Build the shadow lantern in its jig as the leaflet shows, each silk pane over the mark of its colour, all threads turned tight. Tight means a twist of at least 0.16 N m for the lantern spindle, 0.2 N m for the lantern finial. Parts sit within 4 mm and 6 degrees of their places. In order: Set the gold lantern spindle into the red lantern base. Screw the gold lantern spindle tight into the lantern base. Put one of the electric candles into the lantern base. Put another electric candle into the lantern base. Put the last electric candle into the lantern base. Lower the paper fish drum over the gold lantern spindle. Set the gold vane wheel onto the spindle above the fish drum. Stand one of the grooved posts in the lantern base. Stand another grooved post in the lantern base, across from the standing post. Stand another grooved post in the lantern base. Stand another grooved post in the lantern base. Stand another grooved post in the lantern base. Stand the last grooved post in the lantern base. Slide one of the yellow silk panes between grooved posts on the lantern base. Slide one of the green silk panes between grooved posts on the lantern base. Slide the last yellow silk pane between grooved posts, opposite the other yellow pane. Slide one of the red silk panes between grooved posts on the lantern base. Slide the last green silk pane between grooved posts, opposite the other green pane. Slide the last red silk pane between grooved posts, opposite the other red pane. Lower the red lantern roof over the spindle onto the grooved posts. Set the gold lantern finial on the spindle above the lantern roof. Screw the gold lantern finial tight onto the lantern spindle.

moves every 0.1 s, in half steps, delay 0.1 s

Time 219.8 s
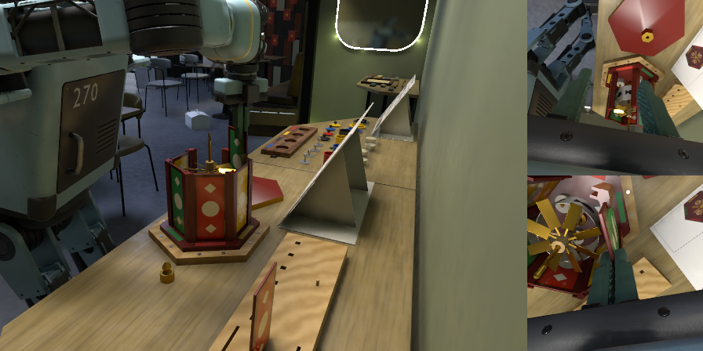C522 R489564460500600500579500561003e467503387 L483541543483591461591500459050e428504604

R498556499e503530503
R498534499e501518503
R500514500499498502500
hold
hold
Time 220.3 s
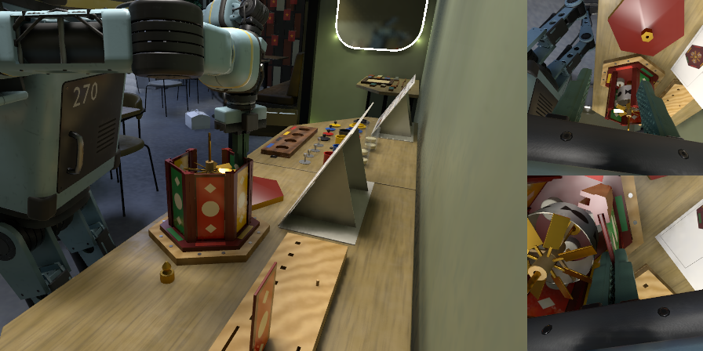C522 R490575460500600500579500561003e467507388 L483541543483591461591499459050e428504604

hold
R500500500500500500500
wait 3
R500500500500500500510
R500500500500500500509
hold
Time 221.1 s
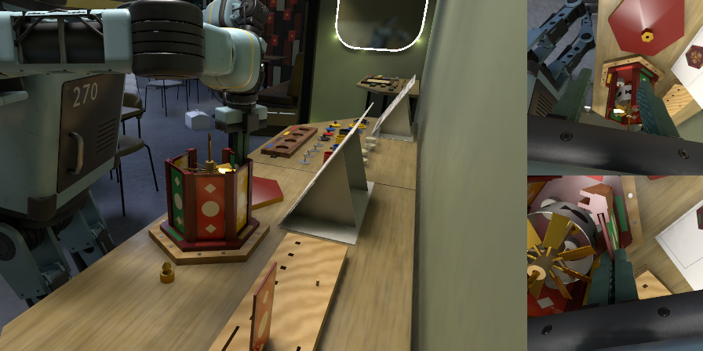C522 R490575460500600500579500561011e467507388 L483541543483591461591499459050e428504604

hold
hold
hold
R500480500
R498462499
R499460491500504500500
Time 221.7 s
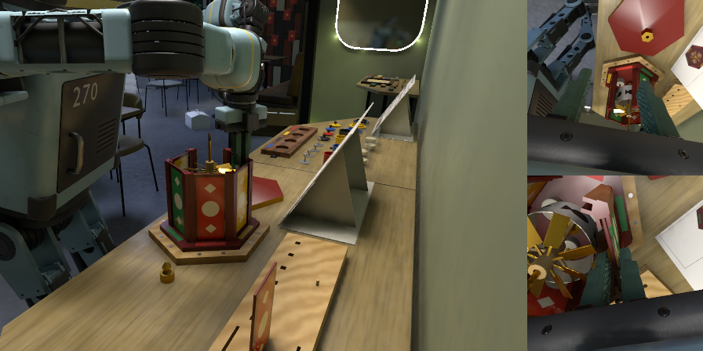C522 R490573460500600500579500561012e467506388 L483541543483591461591500459050e428504604

R501470479499508502500
R505472446499514502500
R508470415500522500500e477480425
R510470393500530500500e466478408
R511472385500534500500e458484405
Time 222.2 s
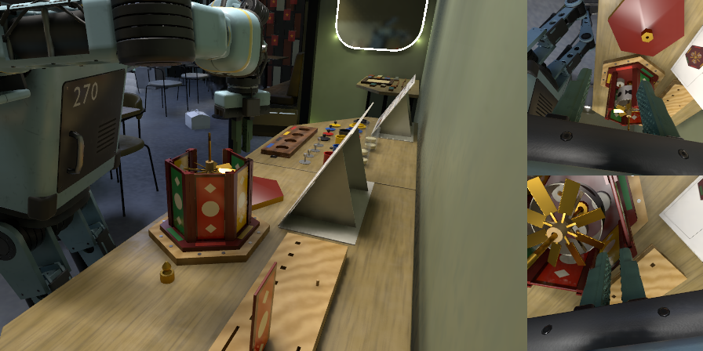C522 R491563446500600500587500550012e462500372 L483541543483591461591499459050e428504604

R512478383500536500500e453490408
R512484381500534500505e449494413
R511492378499534502500e447500418
R512502376499534502506e445506424
R511510378500534500500e444512432
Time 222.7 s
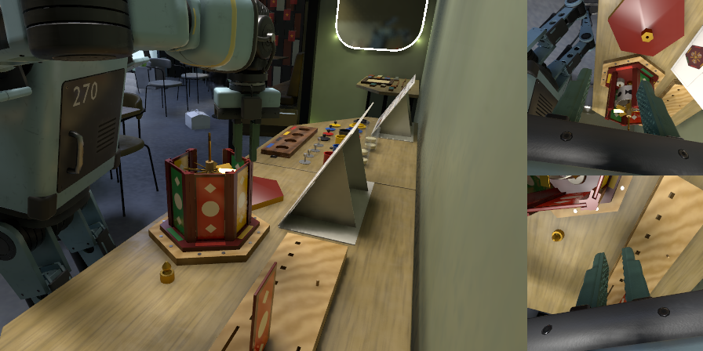C522 R494559414500600500598500520022e449499349 L483541543483591461591500459050e428504604

R513514379500532500500e444512439
R513516379498532499500
R511518378498532499500
R512514381498532499500
R513518379500532500500e458508469
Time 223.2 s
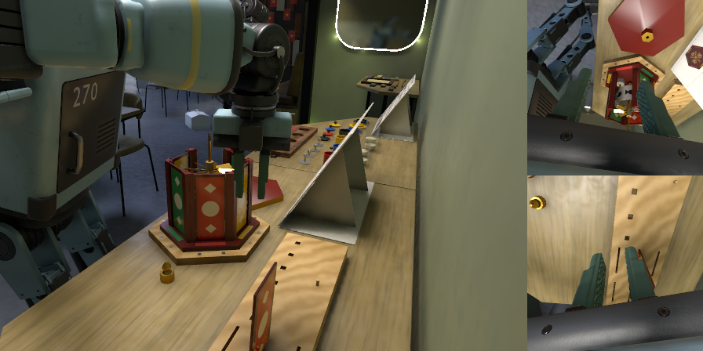C522 R498563381500600500599500489023e435504335 L483541543483591461591499459050e428504604

R512518383500530500500
R511516391498528499500
R507516417497522501500
R508510445498516499500
R503506474
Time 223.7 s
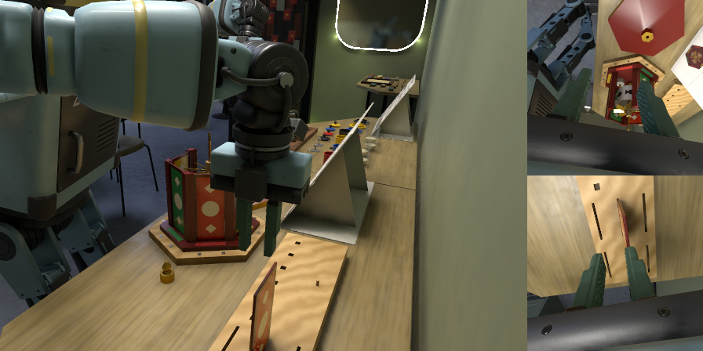C522 R500567355499600500594501466023e428506331 L483541542483591461591500459050e428503604

R501502492500502500500
hold
hold
R504514500
R507530498500502500500
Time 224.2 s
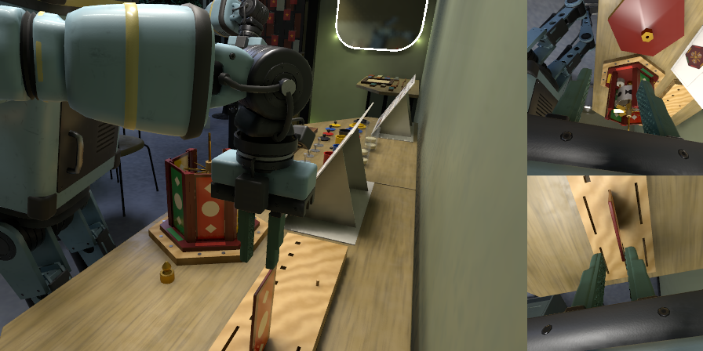C522 R501568352500600500593500463023e428507330 L483541543483591461591499459050e428503604

R505544498
R503548499
R500542500
R499532502
R500516500
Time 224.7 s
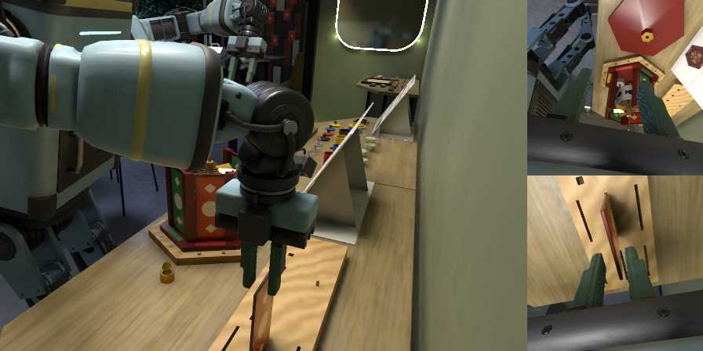C522 R502578351499600500593501462023e430510331 L483541543483591461591500459050e428503604

hold
R500500500
R500500500500500500477
hold
hold
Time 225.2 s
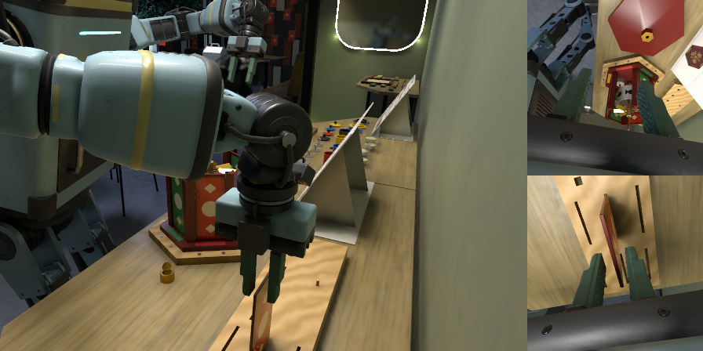C522 R502580351499600500592500462012e430511331 L483541543483591461591499459050e428503604

hold
hold
hold
R502480501e496486499
R502460501e494478498
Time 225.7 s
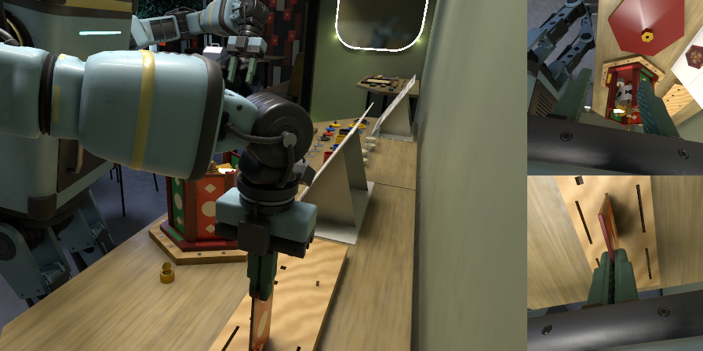C522 R502579351499600500593501462003e430510331 L483541543483591461591500459050e428503604

R502450501
R500452504499502497500
R493456523500506500500
R487456546500512500500
R479448573500518500500
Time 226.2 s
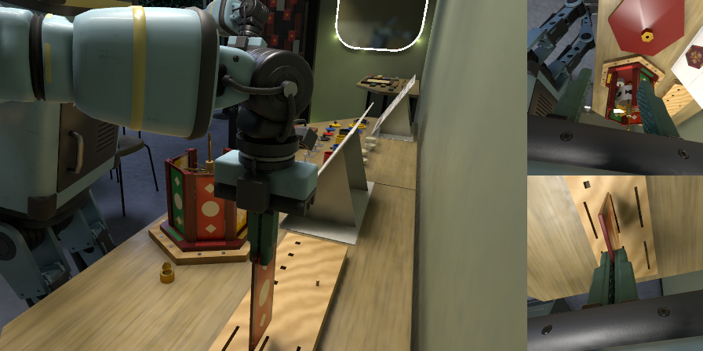C522 R501566356500600500591500458003e429506331 L483541542483591461591500459050e428503604

R475438591500522500500e508472507
R474436599500524500500e516464514
R474436599502524501500e522462521
R476434600502524501500
R474436599500526500500
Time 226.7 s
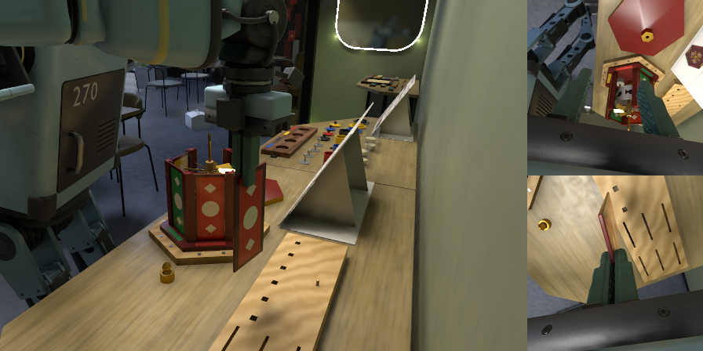C522 R494550379501600500581500441003e432498334 L483541543483591461591499459050e428504604

R473436601500526500500
R474436599500526500500
R475438602502526501500e535450549
R475440602502524501500
R474440604500524500500
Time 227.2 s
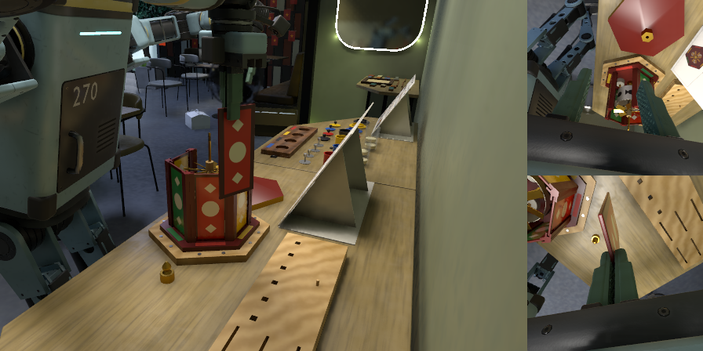C522 R487534407500600500565500424003e440488344 L483541543483591461591500459050e428504604

R474440604500524500500
R475444606500524500500e528448573
R475452608501524498500e524446579
R471464611501526498500e522454583
R471478613503528499500e521462587
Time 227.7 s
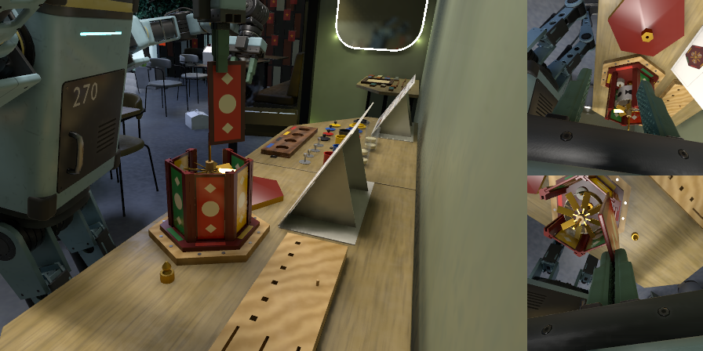C522 R479518438501600500544499410003e450471368 L483541543483591461591499459050e428503604

R469506612502528501500e524476590
R470528610500528500500e520482589
R471554596500528500500
R474564580500526500500
R482558555502518501500
